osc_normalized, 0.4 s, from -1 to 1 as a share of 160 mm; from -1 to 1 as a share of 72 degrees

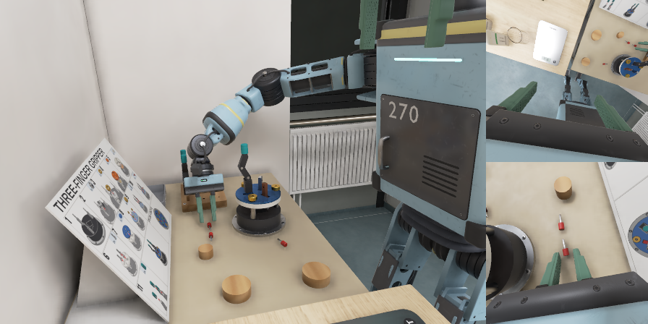R 540 -253 24, 4 48 -87, 100 -9 0, 25. L 336 184 481, 0 0 -100, 0 -100 0, 110. Base. Camera 663 553 473, -26 -91 -33, -96 29 -4

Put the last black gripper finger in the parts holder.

[-0.037, 0.026, 0.518, -0.066, -0.074, 0.167, 0.55, 0.000, 0.000, 0.000, 0.000, 0.000, 0.000, -1.00, 0.000, 0.000, 0.000]
